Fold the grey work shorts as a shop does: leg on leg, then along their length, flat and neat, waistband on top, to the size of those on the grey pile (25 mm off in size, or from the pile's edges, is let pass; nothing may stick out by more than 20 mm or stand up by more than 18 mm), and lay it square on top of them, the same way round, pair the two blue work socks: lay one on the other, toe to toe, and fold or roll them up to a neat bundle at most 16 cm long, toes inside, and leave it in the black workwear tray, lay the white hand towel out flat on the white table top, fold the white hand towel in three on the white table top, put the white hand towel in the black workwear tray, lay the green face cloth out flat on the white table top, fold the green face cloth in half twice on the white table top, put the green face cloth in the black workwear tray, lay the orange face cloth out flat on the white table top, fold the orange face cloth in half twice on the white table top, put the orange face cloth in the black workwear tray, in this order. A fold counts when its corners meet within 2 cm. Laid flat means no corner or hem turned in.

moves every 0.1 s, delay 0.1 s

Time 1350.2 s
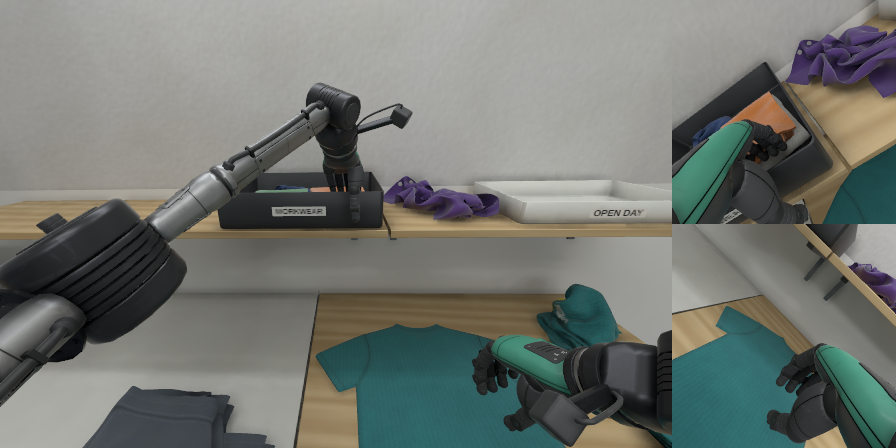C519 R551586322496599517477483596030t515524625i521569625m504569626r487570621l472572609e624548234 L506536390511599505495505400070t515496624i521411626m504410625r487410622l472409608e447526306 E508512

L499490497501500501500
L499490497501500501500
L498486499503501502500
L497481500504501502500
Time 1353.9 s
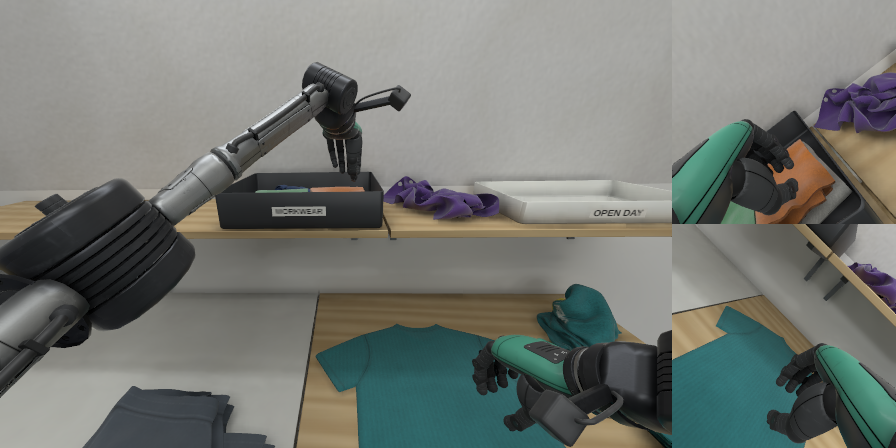C519 R551586322496599517477483596030t515524625i521569625m504569626r487570621l472572609e624548234 L506520403510593535488536407012t515466623i521441625m504437625r487437622l472436609e451521304 E508512

L500505505501501499500t500501500i500499500m500500501
L501510510501502498500
L501512512501502498500
L502512512502502499500
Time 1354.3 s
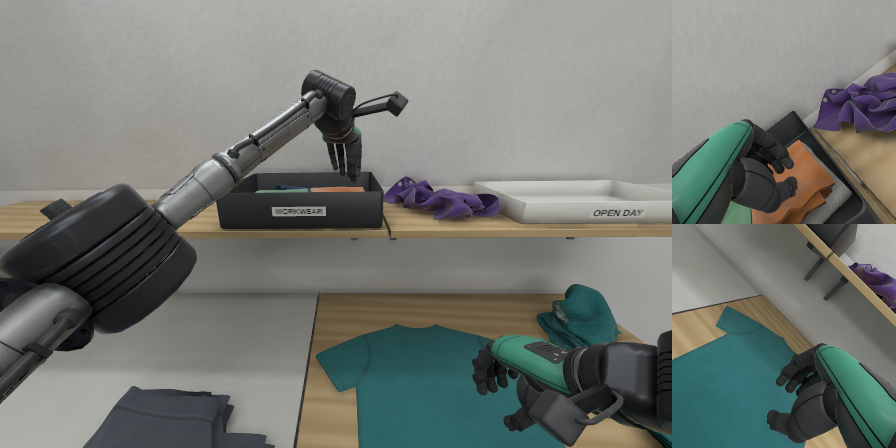C519 R551586322496599517477483596030t515524625i521569625m504569626r487570621l472572609e624548234 L507522405512593535487537408012t515466624i521440625m504438626r487437622l472436609e451523305 E508512

L502512512502502499500
L502511511502502498500
L502509509
L501507506
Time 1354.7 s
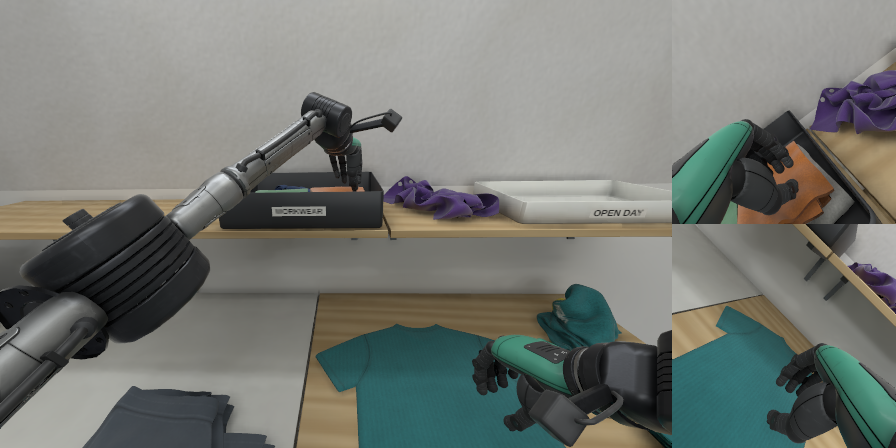C519 R551586322496599517477483596030t515524625i521569625m504569626r487570621l472572609e624548234 L507527411515592537485539409014t515468624i521439625m504438626r487437622l472436609e453525305 E508512

L501506504
L500506504500500500500
L501506504
L501505504
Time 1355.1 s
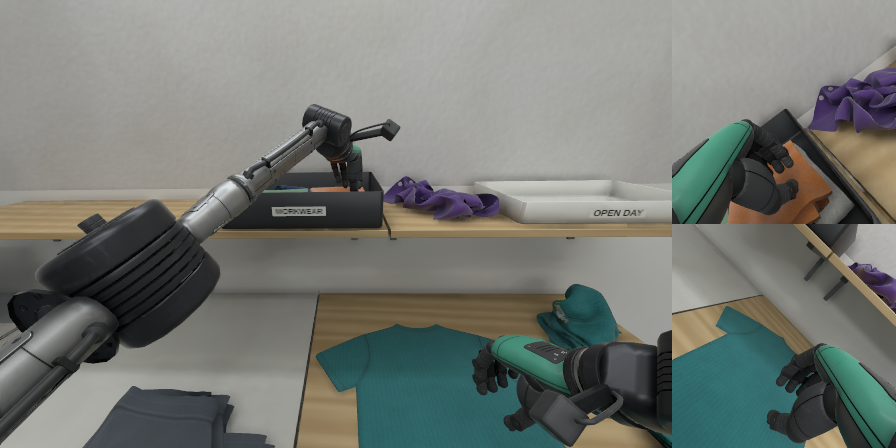C519 R551586322496599517477483596030t515524625i521569625m504569626r487570621l472572609e624548234 L508530413515592537485539409014t515468624i521439625m504438626r487437622l472436609e456526305 E508512

hold
L500500501
hold
hold
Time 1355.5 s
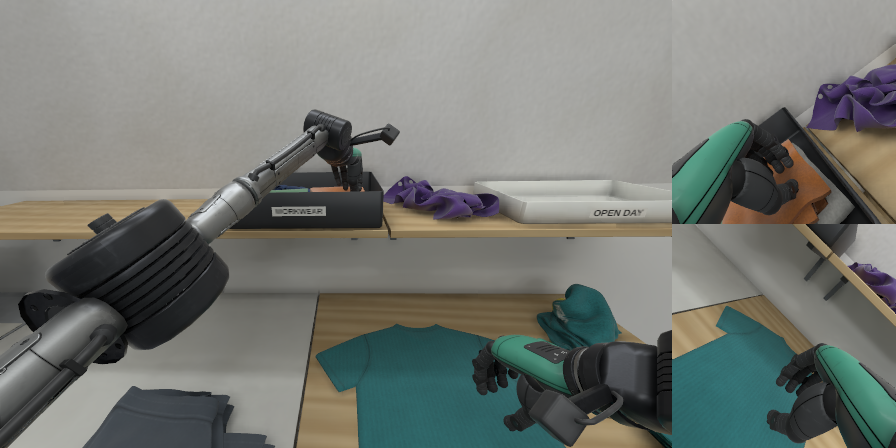C519 R551586322496599517477483596030t515524625i521569625m504569626r487570621l472572609e624548234 L508532414515592537485539409014t515468624i521439625m504438626r487437622l472436609e458526304 E508512

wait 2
L500501500
L500502500
L500503500
L500502500
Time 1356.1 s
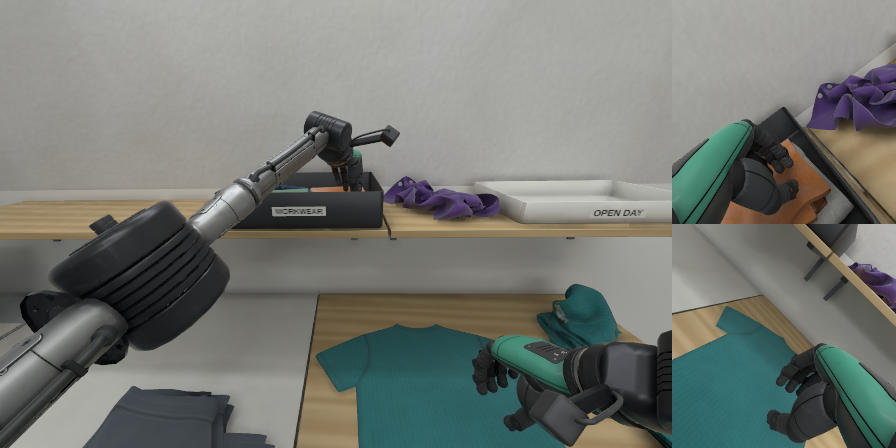C519 R551586322496599517477483596030t515524625i521569625m504569626r487570621l472572609e624548234 L508533414515592537485539409014t515468624i521439625m504438626r487437622l472436609e458526304 E508512

L500502500
L500502499
hold
L500501500
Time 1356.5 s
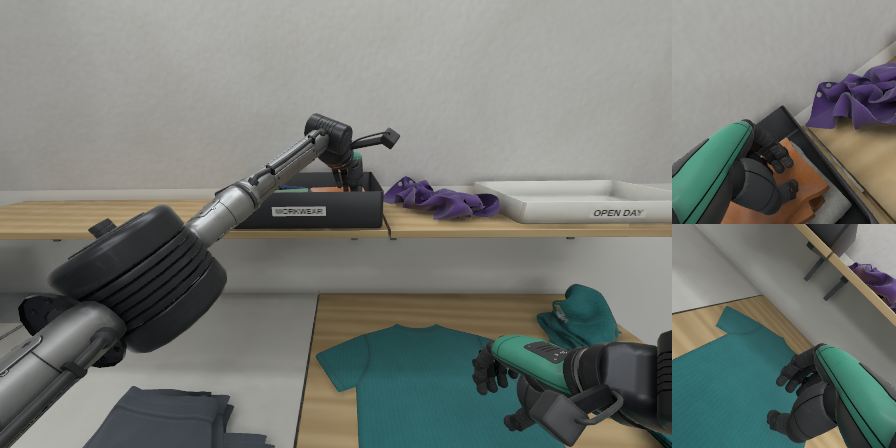C519 R551586322496599517477483596030t515524625i521569625m504569626r487570621l472572609e624548234 L508533414515592537485539409014t515468624i521439625m504438626r487437622l472436609e457527305 E508512

Lt500501501
L500500500
hold
L499499500
L499498499499500500500
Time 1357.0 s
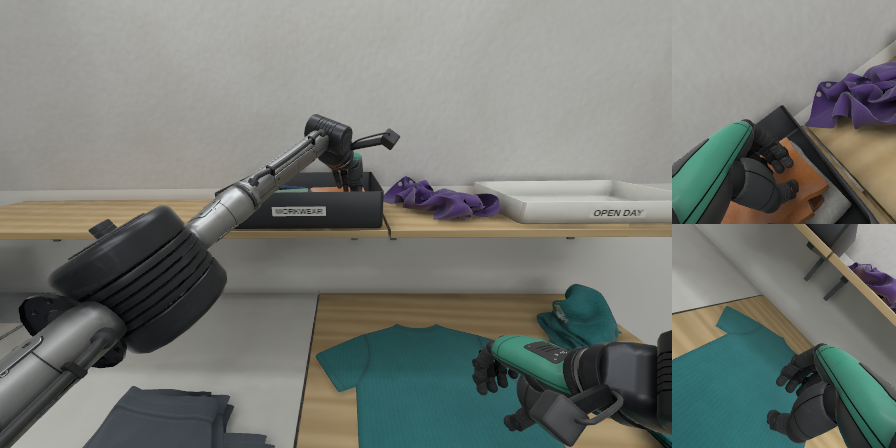C519 R551586322496599517477483596030t515524625i521569625m504569626r487570621l472572609e624548234 L508534414515592537485539409015t515468625i521439625m504438626r487437622l472436609e457527305 E508512

L499499498
L499499498t499501500
L497500498
L497500498
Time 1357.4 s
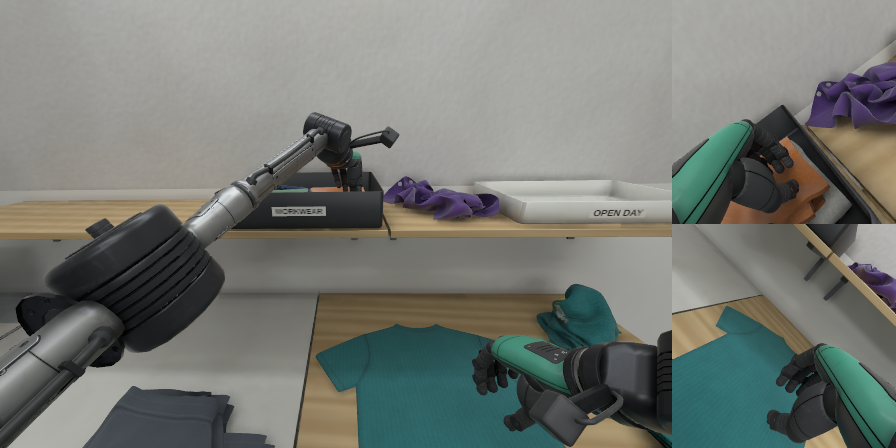C519 R551586322496599517477483596030t515524625i521569625m504569626r487570621l472572609e624548234 L508533414515592537485539409015t515468625i521439625m504438626r487437622l472436609e456527305 E508512

L498500498
L498500498e492499501
L499500498
hold
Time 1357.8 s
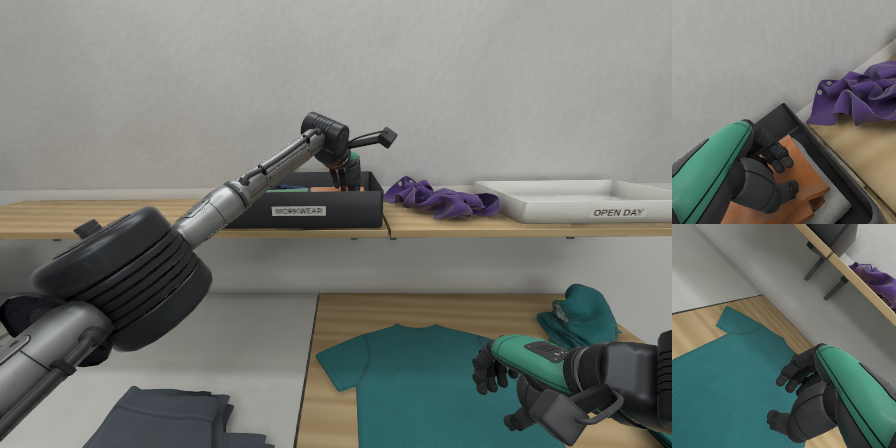C519 R551586322496599517477483596030t515524625i521569625m504569626r487570621l472572609e624548234 L507533413515592537485539409015t515468625i521439625m504438626r487437622l472436609e453527305 E508512

hold
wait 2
L499498500
L499497500t500501500
L500497500501500501500
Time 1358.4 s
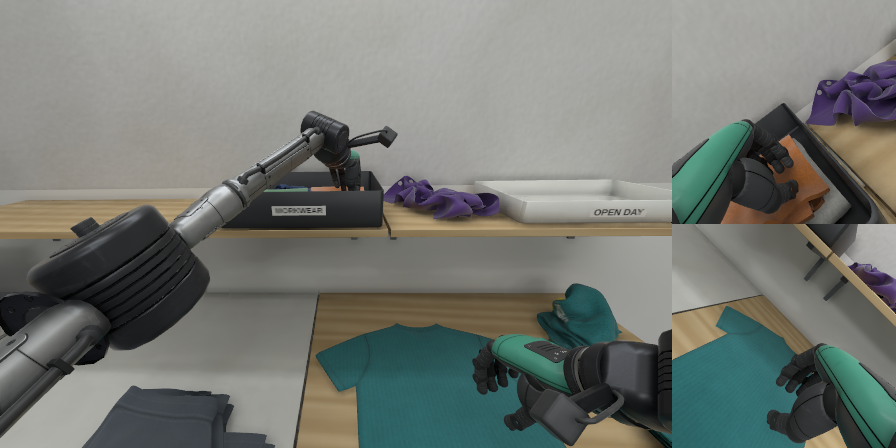C519 R551586322496599517477483596030t515524625i521569625m504569626r487570621l472572609e624548234 L507533413515592536485539409015t515468624i521439625m504438626r487437622l472436609e453527305 E508512

L500497500
hold
hold
Lt500499500
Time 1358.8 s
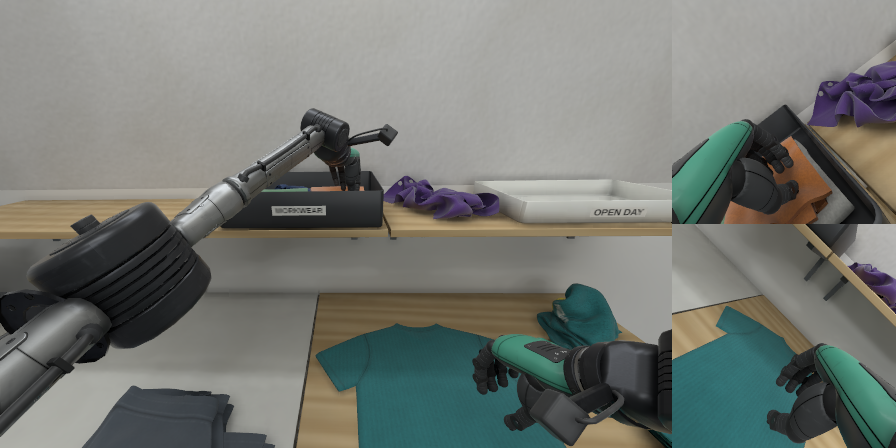C519 R551586322496599517477483596030t515524625i521569625m504569626r487570621l472572609e624548234 L507532413514592537485539409015t515468624i521439625m504438626r487437622l472436609e453526305 E508512

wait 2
L500500499
L499500498500500499500
L498500498
L497500498
L498500498
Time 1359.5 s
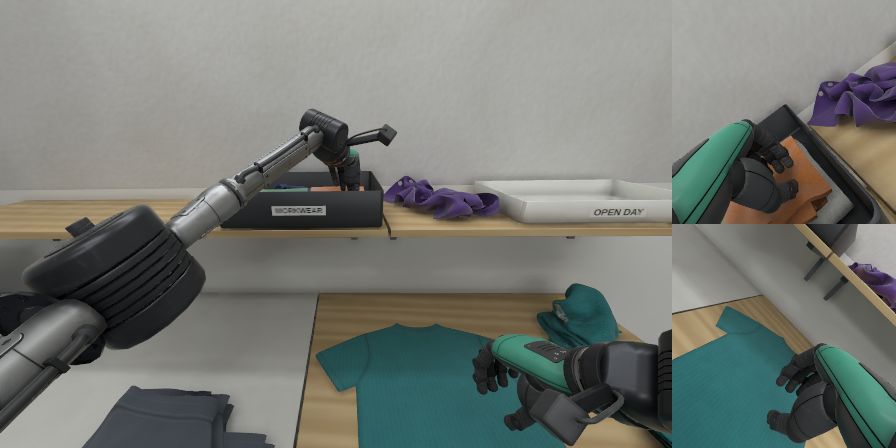C519 R551586322496599517477483596030t515524625i521569625m504569626r487570621l472572609e624548234 L507532412515592537485539409014t515468624i521439625m504438626r487437622l472436609e451527306 E508512

hold
L499500499
hold
hold
